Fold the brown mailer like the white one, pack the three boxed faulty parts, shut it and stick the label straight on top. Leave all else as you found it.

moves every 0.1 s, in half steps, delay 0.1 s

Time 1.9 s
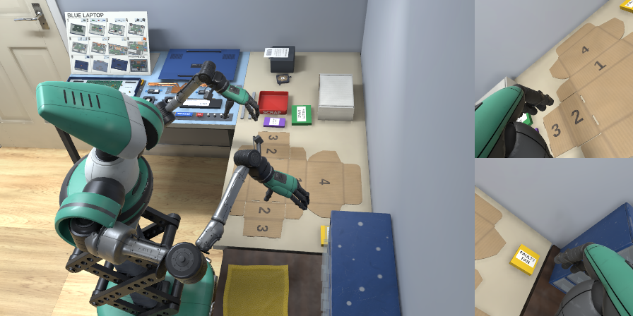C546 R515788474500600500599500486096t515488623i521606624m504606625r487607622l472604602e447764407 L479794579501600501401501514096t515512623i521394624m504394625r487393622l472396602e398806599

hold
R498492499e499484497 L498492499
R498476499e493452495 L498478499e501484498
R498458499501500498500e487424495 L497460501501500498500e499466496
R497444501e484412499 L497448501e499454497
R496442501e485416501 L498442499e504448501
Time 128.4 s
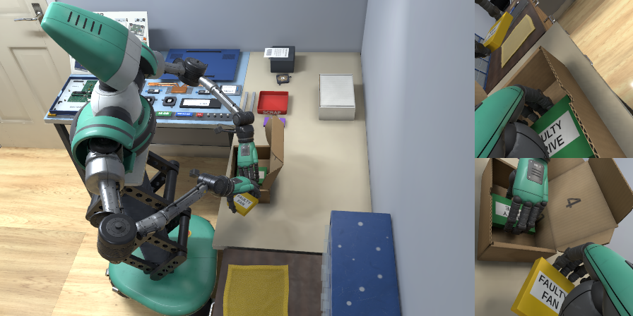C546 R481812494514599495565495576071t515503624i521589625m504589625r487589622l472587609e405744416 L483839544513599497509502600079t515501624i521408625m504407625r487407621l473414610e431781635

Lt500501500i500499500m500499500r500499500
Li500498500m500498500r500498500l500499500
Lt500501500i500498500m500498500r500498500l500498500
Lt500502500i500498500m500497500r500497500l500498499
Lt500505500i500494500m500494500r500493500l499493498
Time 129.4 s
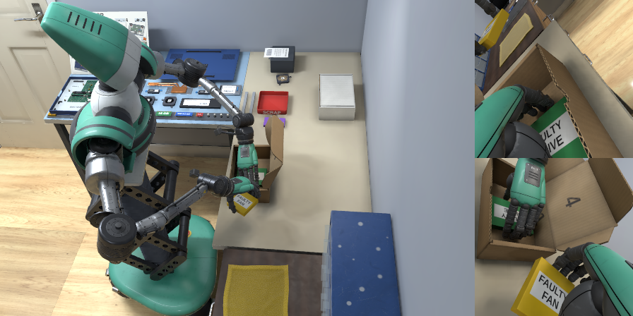C546 R481812494514599495565495576071t515503624i521589625m504589625r488589622l472587609e405744416 L483840544514599497509502600096t515512623i521396625m504395625r487395621l472398603e431782635

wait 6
L500500500
Rt501515500 L500496500
L498470500
L494442502
L494426502
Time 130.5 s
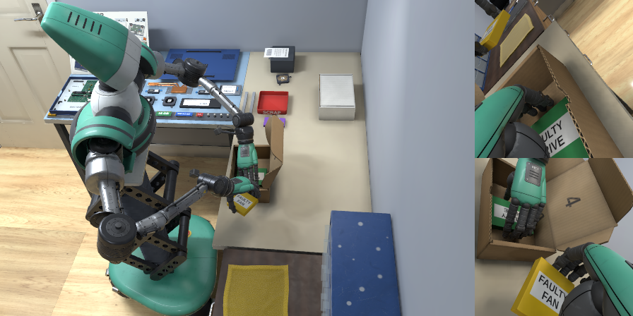C546 R481812494514599495565495576071t515503624i521589625m504589625r488589622l472587609e405744416 L483836544514599497509502600096t515511623i521396625m504395625r487395621l472397603e432780636

R498498504500498500500 L490426503500500498500t500493501i500502501m500503500r500503500l500502501
R495498522500490500500 L485420521501498492500t500487501i500508501m500508500r500509500l500506503
R491498544500482500500 L475422547503498488500t500485501i500512501m500512500r500512500l500508504
R490496556500476500500 L481444579503500490500t500487500i500512500m500512500r500512500
R490496556500476500500e539502515 L492474602502504498500t500495500i500510499m500512500r500511500l501506503
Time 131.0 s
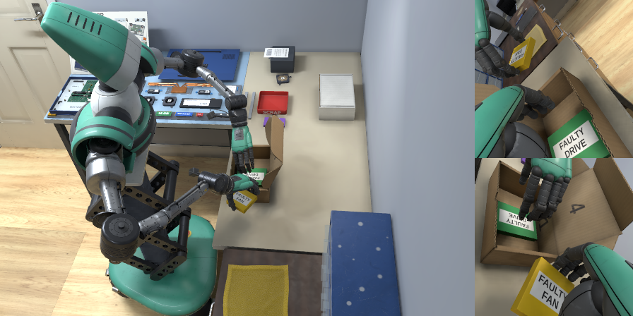C546 R479811501514599496556495583071t515503624i521589625m504589625r488589622l472587609e410745417 L478815553521598498508500600074t515495624i521408626m504406625r487407621l472404607e427772647

R491498554500476500500e541498517 L499490614500504504500t500496500i500499500m500501500r500505500l501506502
R491498554502476500500 L503492614500504504500t500491500i500503500m500503500r500504500l500507502
R495498554502476500500 L509494611500504504500t500498500i500503500m500503500l499502501
R497500554500476500500 L517496607500504504500l499499500
R503502554500476500500 L540502599
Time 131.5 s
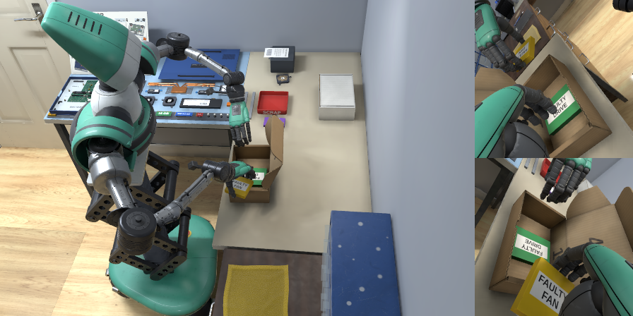C546 R478811514515599499539495592071t515503624i521589625m504589625r488589622l472587609e420746422 L479813579519598497511501599061t515489624i521413625m504413625r487414621l473413610e414762660

R509504555502476502500 L562506590500504504500t500502500l500498499e510492499
R511504555502476502500 L577508585
R513504553500476500500 L579506583500504504500
R511504553500474498500 L575506583l499499500
R511504553502476500500 L575506585502504502500
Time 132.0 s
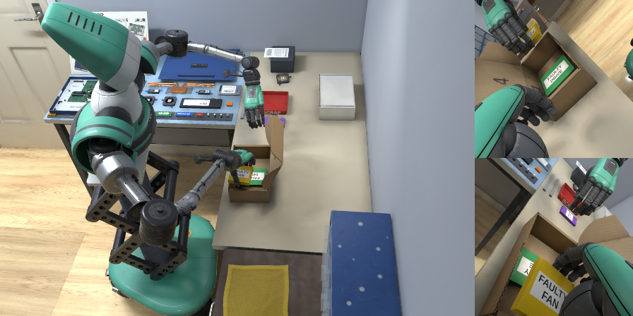C546 R480812528514599502518495598071t515503624i521589625m504589625r488589622l472587609e433748431 L496814602515599495514502599062t515491624i521414625m504415625r487414621l473413610e420763657

R515508551502484500500e543504543 L575508585502504502500l499498499
R523514548500492500500 L571514579l500498499
R527516546 L549544555502502502500l500498499
R523516542 L524570528l500498499
R514508527 L507558508
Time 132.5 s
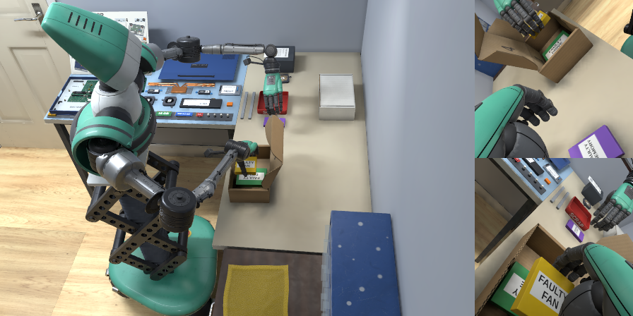C546 R485815541513599504508495600071t515503624i521589625m504589625r488589622l472587609e443751443 L512821620513599495517503598062t515491624i521414625m504415625r487414621l473414610e432766647

hold
Ll499497499
hold
Rt502515500m499496500r499498500 Ll499497499
hold
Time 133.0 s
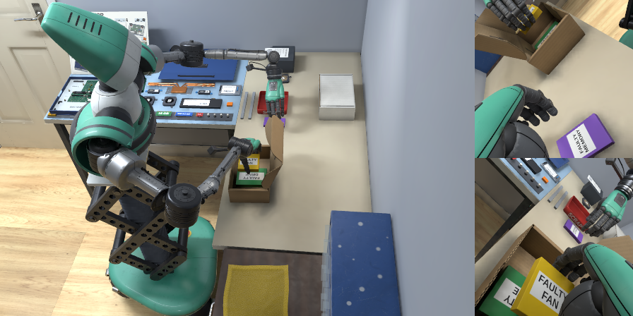C546 R486816543514599504508495600071t515503624i521589625m504589625r488589622l472587609e444751444 L512826620513599496517502598062t515491624i521414625m504415625r487414621l474415610e432767646

R502518502 L500514500
R506550506 L500536502
R505574508 L500552500500498500500
R506576504t499514500r501498500 L500552502
R502564500 L498546500e507508486
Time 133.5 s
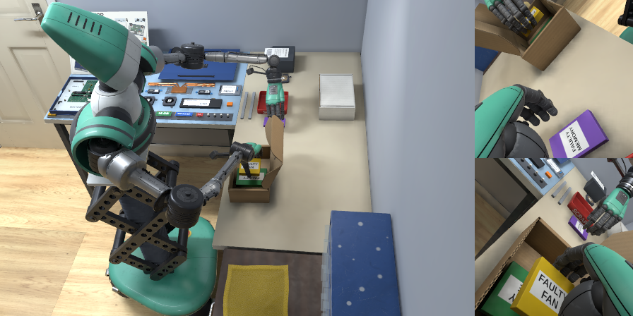C546 R487827544513599504508495600071t517503624i521589625m503589625r487589622l472587609e445757447 L512834621513599496516502599062t515491624i521414625m504415625r487414621l474416610e433770643

R500542500 L498540500
R500522500t499507500i500496500m500498500r500499500 L498528500
Rt501500500i500501500m500499500r499500500 L500514500
Rt501499500m500501500r499501500l500501500
Rt501498500i500502500m500502500r500502500l500502500
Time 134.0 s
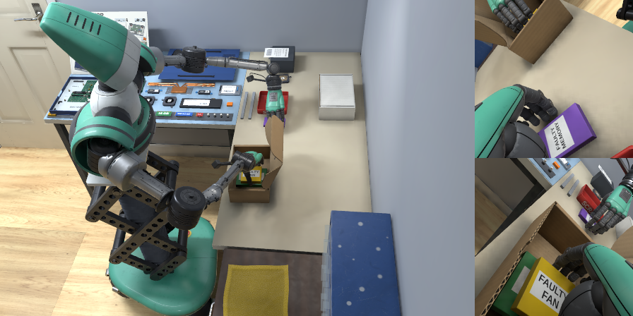C546 R488835544514599504508495600073t516502624i521590625m503590625r487590622l472587609e444760449 L512840620514599496516501599063t514492624i521414625m504415625r487414621l474416610e435771641

Rt501498500i500502500m500503500r500503500
Rt500498500i500503500m500503500r500503500l500502500 Lt501500500
Rt500492500i500508500m500508500r500508500l500510496 Li500501500
Rt499494500l500508497
Rm501505500r501506500l500508497
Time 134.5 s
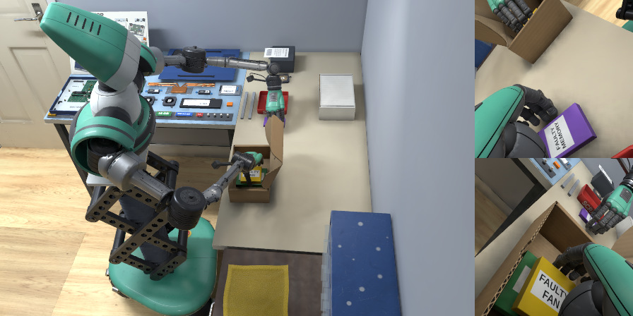C546 R488835544514599504508495600089t516494624i521598625m503598625r487598622l472595607e444760448 L512840620514599496516501599063t515492624i521414625m504415625r487414621l474416610e435771641

Rt499500500l500504498
hold
Lt501499501
hold
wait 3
R502502502
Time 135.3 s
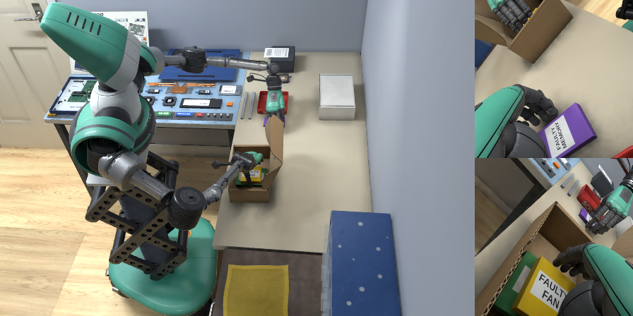C546 R488835544514599504508495600090t515494624i521599625m504599625r488600622l473598606e444760448 L512840620514599497516501599062t515492625i521415625m504415625r487414621l474416610e435771641

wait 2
R502500502
hold
R502496502 Lt500498500i500503500m500503500r500503500
R500480502 L498508502t500496500i500505500m500505500r500505500l499498499
R498460502e503474490 L498504502r500505500l499498499
R496448502 L498502502i500505500m500505500r500505500l499498499
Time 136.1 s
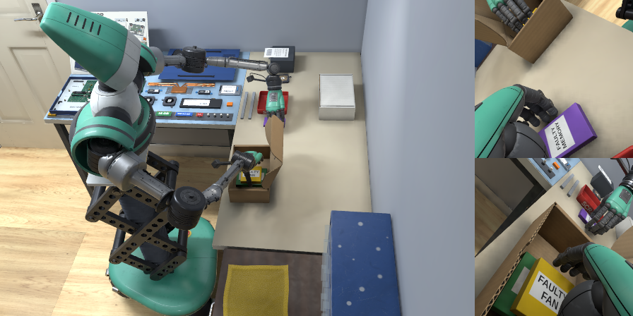C546 R487831544514599504508495600090t515494624i521599625m504599625r488600622l473598606e445758448 L512840620514599497516501599059t515491625i521417625m504419625r487418621l474417611e434771641

R490444499498500500500 Lt500496500i500505500m500505500r500505500l499497498
R469436488494500494500 Lt500496500i500505500m500505500r500505500l499497498
R452432473491504489500t500503500i500497500m500497500r500498500l500497501 Lt500496500i500505500m500505500r500505500l499492498
R451448447500514504500t500509500i500491500m500492500r500492500l500492503 Lt500495500i500505500m500505500r500505500
R463472422513526523500t500512500i500488500m500488500r500489500l500488503 Li500505500m500505500r500505500
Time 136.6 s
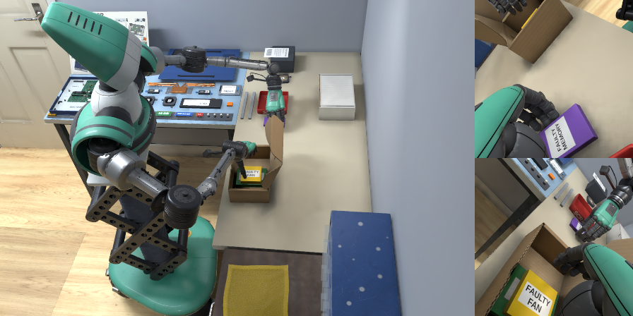C546 R479816539517599500512498599083t516498624i521596625m504596625r488597622l473592608e440750438 L512840621514599496516502599051t514490625i521423625m504426625r487425622l473412610e434771641

R474488404522534533500t499512500i500488500m500488500r500489500l499494501 Li500505500m500505500r500505500
R476494400526538538500t499511500i500489500m500489500r500489500l499499500 Lt501499500i500505500m500501500r500505500
R476496400526538540500t500505500i500498500m500499500r500493500l499501498 L500502500i500505500r500505500
R474496402526538540500t501500500i500499500m500499500r500499500l499505498 Li500506500r500505500
R478494402526538540500t500499500i501500500m500499500r500497500l499502498 Li500506500r500505500
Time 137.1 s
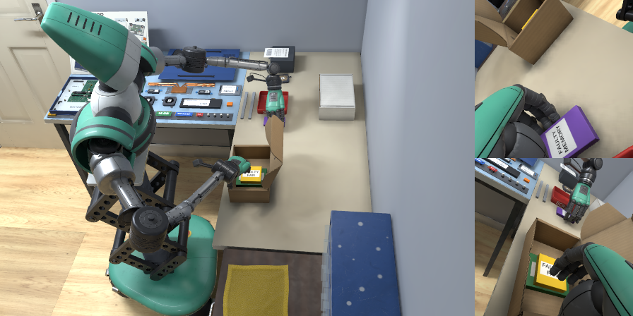C546 R472813517491598519542486590058t515511624i521583625m504584625r488583622l473583610e415749420 L512839620513599496516502599049t515491625i521427626m504428626r487432622l472410609e434771641

R488492405526538540500t500505500i500496500m500496500l499499499 Li500507500r500499500
R523486417526538540500t500502500i500498500m500498500r500498500l500498500 Li500503500m500501500r500501500
R556478431526538538500t500503500i500498500r500499500l500498500 Lt500492499i500505498m500502499r500501500
R576474439524536538500t500508499i500495499m500497499 Lt500486499i500507498m500504499
R578472439524536540500t500503500i500498500m500499500e520496505 Lt501483498i500510497r500503499l500501500
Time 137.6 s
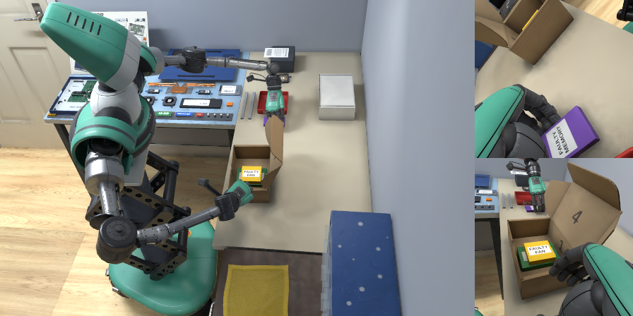C546 R478809494470581550576489564052t515514624i521580625m504581625r488581622l473583609e405747416 L512839620513599495516502599046t515490624i521429626m504429625r487433622l472410609e434771641

R576472439526538540500t500499500i500501500 Lm500504499
R572474442524536536500 Lt500483499i500511498m500505499
R544484463515524523500i500501500 Ll500501500
Ll500502501
hold
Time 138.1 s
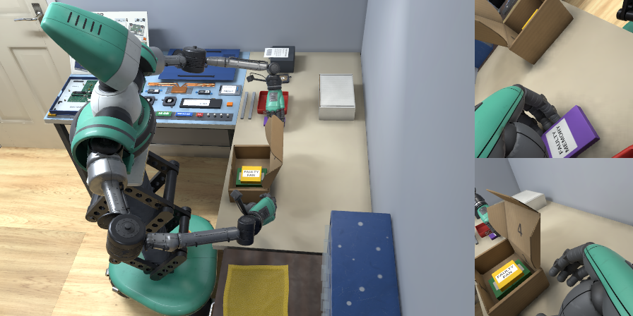C546 R492803484466564569590501543052t515514624i521580625m504581625r488581622l473583609e410747418 L512839620514599496516502599045t516490625i521430626m504430625r487434621l472411609e434771641

R500500502
L500498502t500483498m500504499l500499500
L500478502
L498450500
L491422489
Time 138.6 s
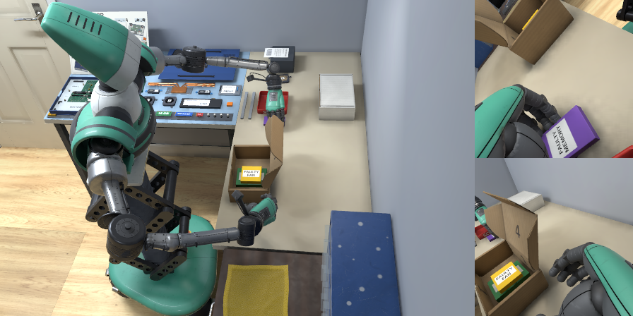C546 R492803484466564569590501543052t515513624i521580625m504581625r488581622l473583609e410748418 L512835621513599496516502599045t515489625i522430626m504430625r487434621l472412610e433769643

L479410477
L463424458
L448450441
L436472428498498500500e453486539
L433480424
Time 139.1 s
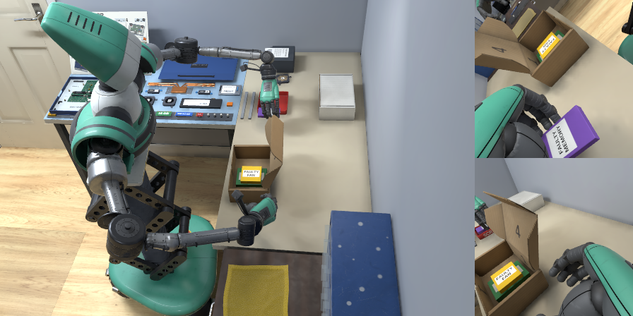C546 R492803484467564569590500543052t515513624i521580625m504581625r488581622l473583609e410747418 L504820611514599497516501599045t515489625i522430626m504430625r487434621l472412610e423765654

L429484421498498502500
L429486419498498502500
L431484419
L433486420500498500500
L445488414
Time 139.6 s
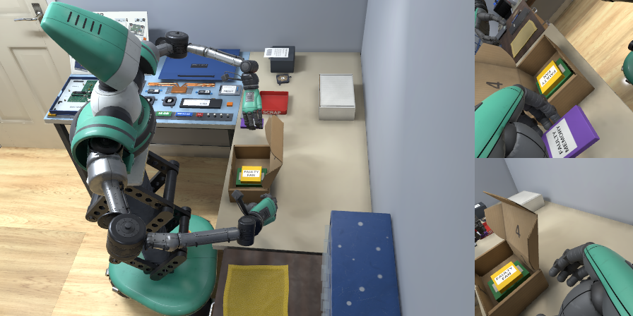C546 R492803484467564569590500543052t515513624i521580625m504581625r488581622l473583609e410747418 L484815588514599497514501599045t515489625i522430626m504430625r487434621l472412610e415763659

L464492408498498500500
L486498401e540524470
L501502396e553528457
L507502392500498502500
L511504394
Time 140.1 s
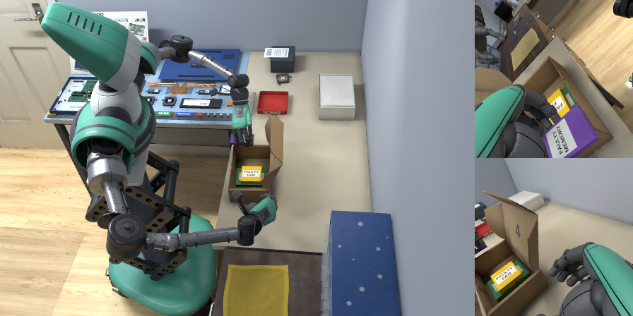C546 R492803484467564569590500543052t515513624i521580625m504581625r488581622l473583609e410747418 L480815565514599496513502599045t515489625i522430626m504430625r487434621l472412610e425769651

L522516401
L536524412
L527518446
L511508481
hold
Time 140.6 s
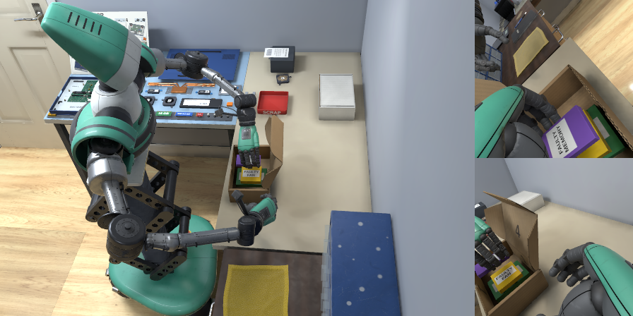C546 R492803484467564569590500543052t515513624i521580625m504581625r488581622l473583609e410748418 L486819545513599497512502599045t515489625i522430626m504430625r487434621l472412610e436775637

hold
hold
hold
L503520490
L505542482
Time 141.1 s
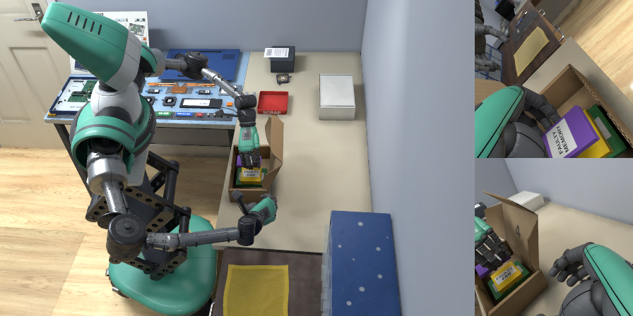C546 R492803484467564569590500543052t515513624i521580625m504581625r488581622l473583609e410747418 L486819545513599496512502599045t515489625i522430626m504430625r487434621l472412610e435775636

L505552486
L504548494
L502536500500498498500
L500526500t499488499i499508498m500503499r501501500
L498514500t500496500i500503500m500501500r500501500
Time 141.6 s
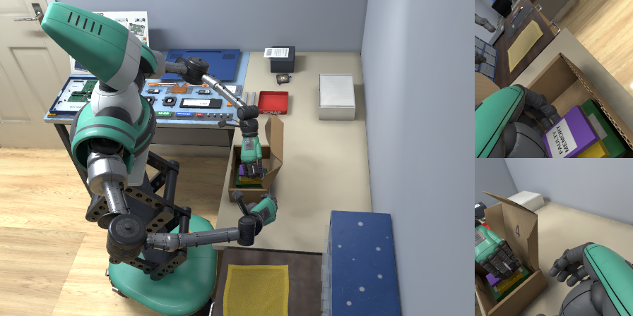C546 R492803484467564569590500543052t515513624i521580625m504581625r488581622l473583609e410748418 L487830543514599497511502599045t515489625i522430626m504430625r487434621l472412610e435779633

Lt500501500i500499500m500499500r500499500
Lt500501500i500498500m500498500r500498500
L500504502t500501500i500497500m500497500r500497500l500498499
Lt500501500i500497500m500497500r500496500l500497499
Lt500504500i500491500m500493500r500492501l500493498
Lt500508500i500482500m500487500r500485501l500490496
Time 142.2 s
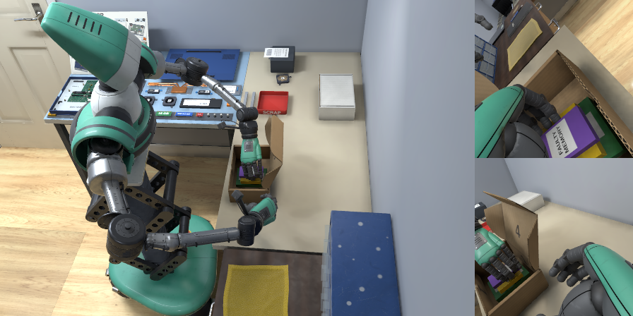C546 R492803484467564569590500543052t515513624i521580625m504581625r488581622l473583609e410748418 L487831543514599496511502599050t515493625i521428625m504426626r487431621l472411609e434779633

Lt500505500i500480499r500486501
Lt500501500i500482499r500488500l500497499
Lt500497500i500496500
Lt500496500i500504501l500502501
Lt500496500i500507501l500503501
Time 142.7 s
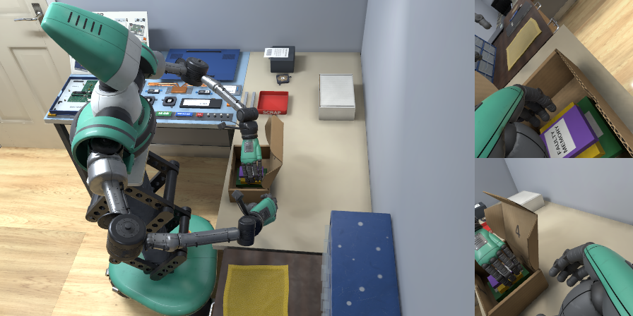C546 R492803484467564569590500543052t515513624i521580625m504581625r488581622l473583609e410748418 L487832543514599497511502599072t515497625i521408625m504414626r487414622l472403606e434779633

Lt500496500i500505500l500504502
Ll500504502
Ll500504502
Ll500504501
Ll500503501
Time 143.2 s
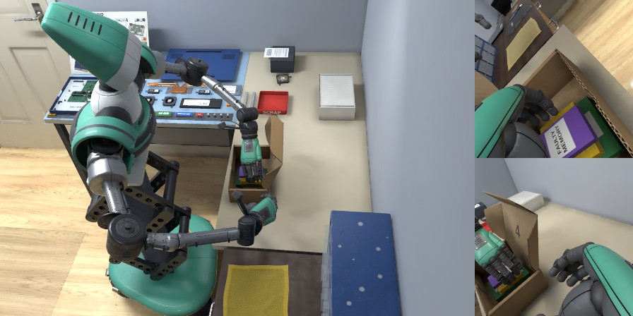C546 R492803484467564569590500543052t515513624i521580625m504581625r488581622l473583609e410748418 L487832543514599497511502599065t515494624i521414625m504414626r487414622l472411609e434779633

L498500500
hold
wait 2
L490458505500500498500
L477420515500498496500t501497500i500503500m500503500r500503500l500502500e498468536
L466412532500492494500t500495500i500505500m500505500r500505500l500504500e482460555
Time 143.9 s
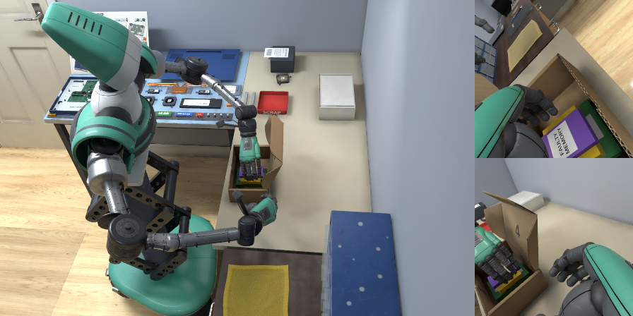C546 R492803484467564569590500543052t515513624i521580625m504581625r488581622l473583609e410748418 L484821545516599497510501600062t515492624i521416625m504415626r487415622l472413610e434776637

L459436553498486500500i500505500m500505500
L473462576491474515500t500495500l500503500
L494482594484464535500t500496500i500502500
L506494603479460545500t500499500i500501500
L507496605479458547500t500498500i500502500m500502500
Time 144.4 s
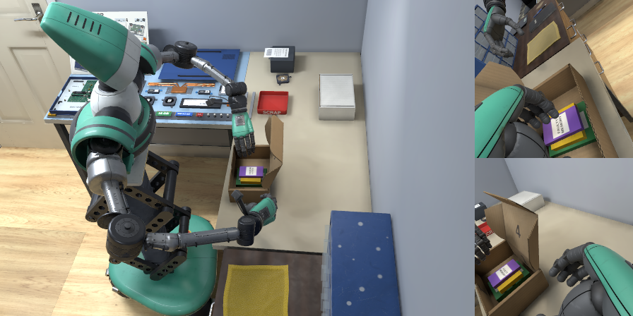C546 R492803484467564569590500543052t515513624i521580625m504581625r488581622l473583609e410747418 L479814563499599489485510598052t515487624i521420625m504419626r487419622l472416610e421769653

L505498607479458547500t500501500i500499500m500501500
L507494605479458547500t500500499i500499500
L528488596479458547500t500501500i500499500
L553478584479458547500e502490504
L567474574477458547500
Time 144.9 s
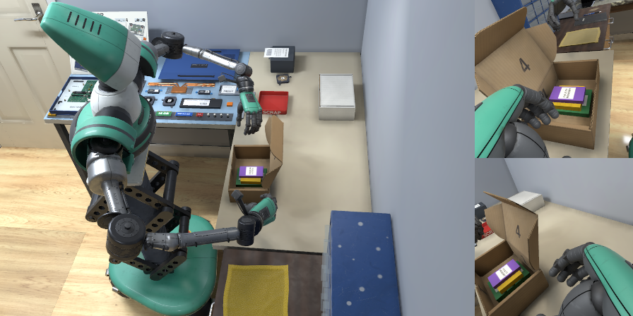C546 R492803484467564569590500543052t515513624i521580625m504581625r488581622l473583609e410747418 L483811588468588464445514582052t515487624i521420625m504420626r487419622l472417610e412764660

L572472571479458547500
L572470573479458547500t500499500
L564472568481460543500
L539482543488474527500
L515494515495490510500
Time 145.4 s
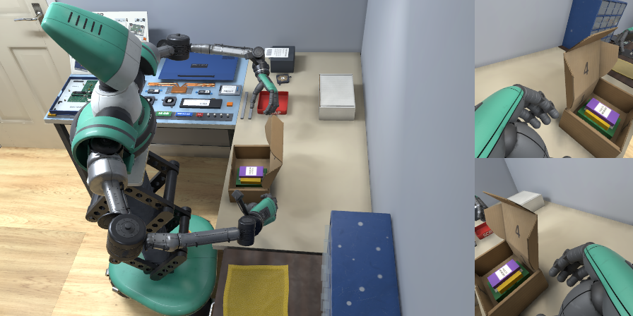C546 R492803484467564569590500543052t515513624i521580625m504581625r488581622l473583609e410748418 L499803603456565437418500557052t515487624i521420625m504420626r487419622l472417610e419765657

hold
hold
hold
hold
R533502524505500512500 L526502472499500512500
